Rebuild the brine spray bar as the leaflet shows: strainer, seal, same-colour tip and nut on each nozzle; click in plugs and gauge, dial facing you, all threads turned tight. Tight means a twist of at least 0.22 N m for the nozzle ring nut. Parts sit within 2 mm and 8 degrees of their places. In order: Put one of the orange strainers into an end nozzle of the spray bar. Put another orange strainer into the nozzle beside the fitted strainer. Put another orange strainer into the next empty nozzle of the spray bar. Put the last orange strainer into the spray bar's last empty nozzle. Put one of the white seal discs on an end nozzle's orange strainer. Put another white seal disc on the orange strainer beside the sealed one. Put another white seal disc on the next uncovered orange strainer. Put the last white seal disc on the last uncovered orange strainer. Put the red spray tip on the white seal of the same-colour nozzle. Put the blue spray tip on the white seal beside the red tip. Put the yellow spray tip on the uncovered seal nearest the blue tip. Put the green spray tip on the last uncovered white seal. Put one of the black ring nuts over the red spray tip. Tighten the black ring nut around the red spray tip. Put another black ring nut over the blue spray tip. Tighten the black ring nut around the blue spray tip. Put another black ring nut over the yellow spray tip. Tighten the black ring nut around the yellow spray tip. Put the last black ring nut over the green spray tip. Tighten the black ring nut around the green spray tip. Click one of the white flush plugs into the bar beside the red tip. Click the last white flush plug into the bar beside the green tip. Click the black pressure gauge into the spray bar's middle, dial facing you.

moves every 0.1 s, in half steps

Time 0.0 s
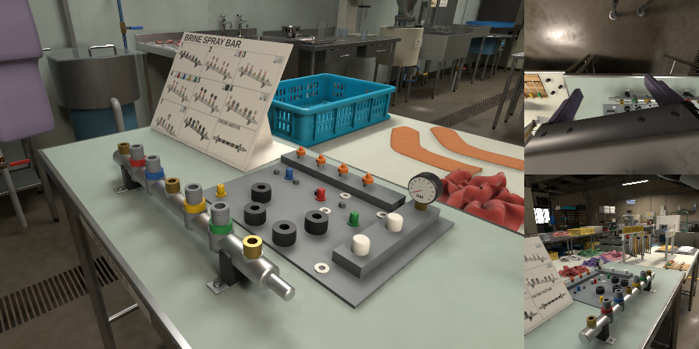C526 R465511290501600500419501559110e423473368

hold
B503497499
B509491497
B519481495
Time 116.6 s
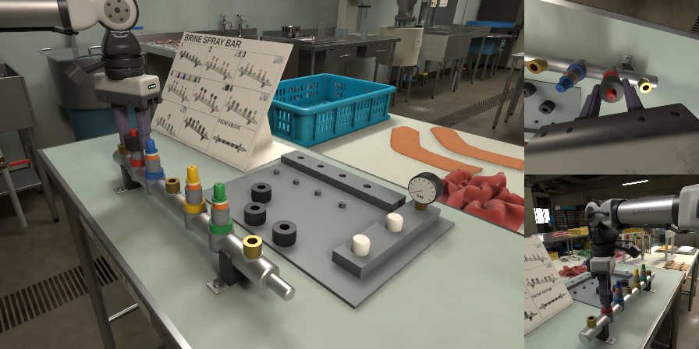C526 R442562405500600500410500543037e364504358

hold
R500502500500500500512
hold
hold
hold
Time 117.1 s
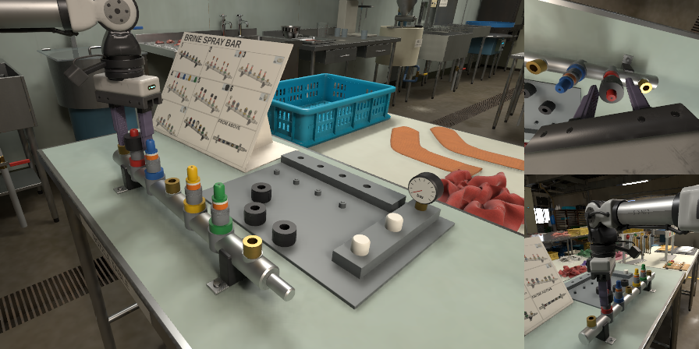C526 R442562405500600500410500543049e364504358

R500500502500472500500
R500500502500426500500
R500500500500388502500
R500500500500374502500e500494500
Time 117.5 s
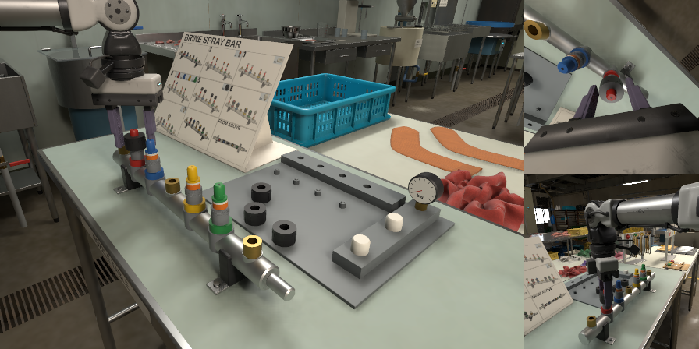C526 R442562405500600500400500490049e364503358

R500500500500372502500
R498500500502370500500
R498500500502370502500
R500500500502372500500
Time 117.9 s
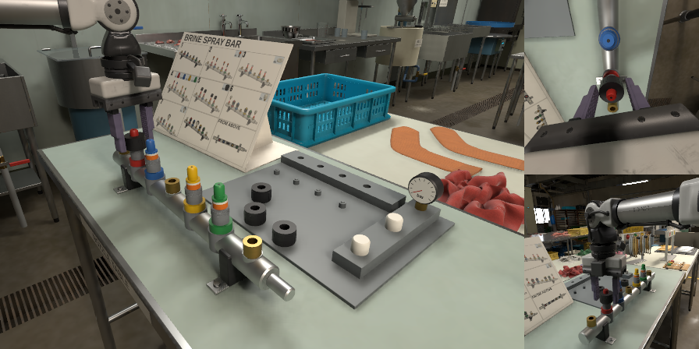C526 R442562405499600500446500416049e365501358

R502500500500372500500
R500500500500372500500
R500500500500372502500e504492502
R500500500500372502500
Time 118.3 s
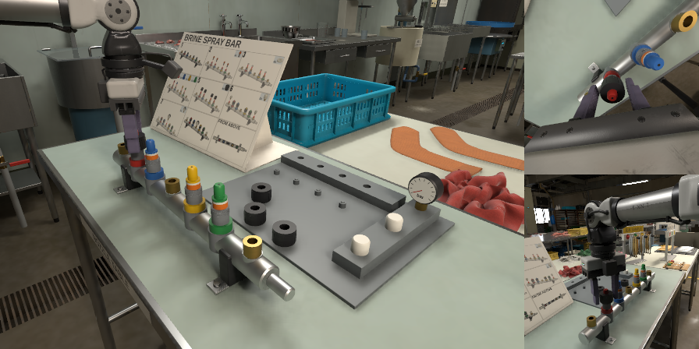C526 R442562405499600500531500405049e365498358

R500500500502372502500
R500500500502372500500
R500498498502372500500
R500500500500370500500
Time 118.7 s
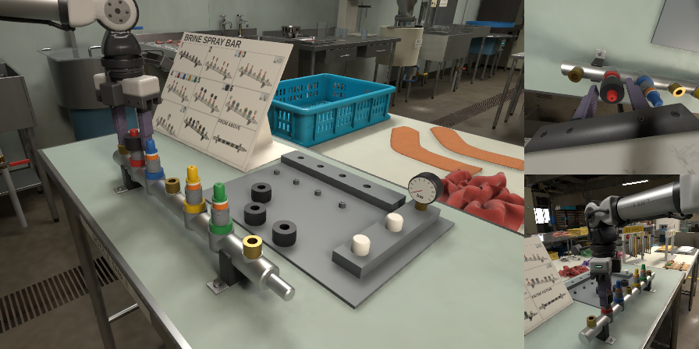C526 R442562405500600500594500465049e365495357

R500500500500370502500
R500500500500372502500e502484498
R500500500502372502500
R500500500502372502500
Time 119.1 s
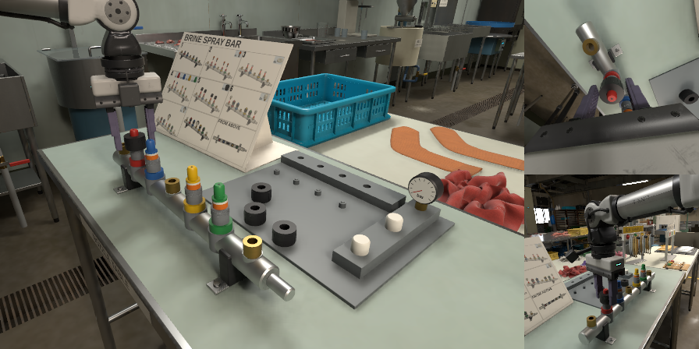C526 R442562405500600500586500551049e366492357

R500498500502372502500
R500500500500372500500
R500500500500398500500e502488498
R500500500500446500500
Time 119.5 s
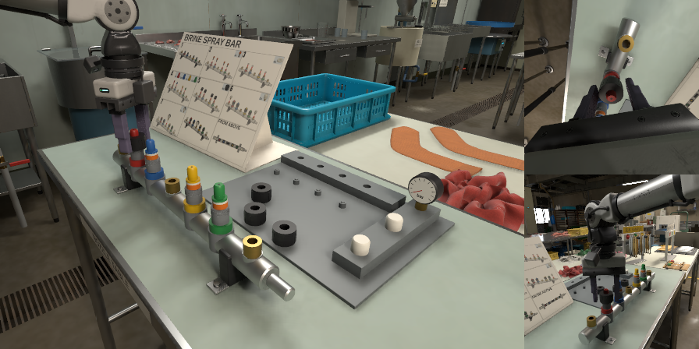C526 R442562405500600500530500595049e367487356

R500500500500484500500
hold
hold
R500500500500500500475
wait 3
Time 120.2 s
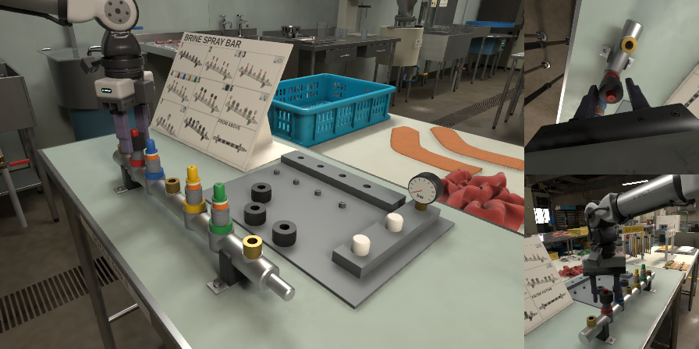C526 R442562405500600500523500597049e367487356

hold
hold
hold
hold
R500500502500528500500
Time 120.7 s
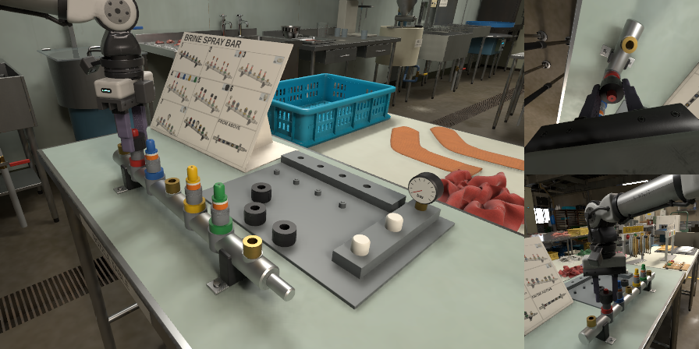C526 R442562404500600500523500597037e367487356

R500500502500574500500
R500500502500612498500
R500500502500626498500
R500500502500630498500
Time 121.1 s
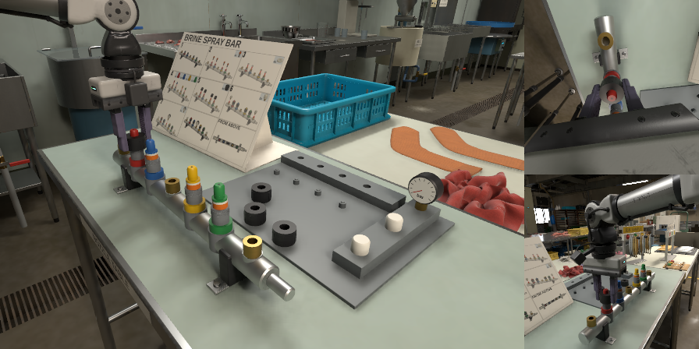C526 R442562404500600500570500571037e366490357

R500500500498630498500
R500500500498628498500
R500500500498628498500
R500500500498628498500
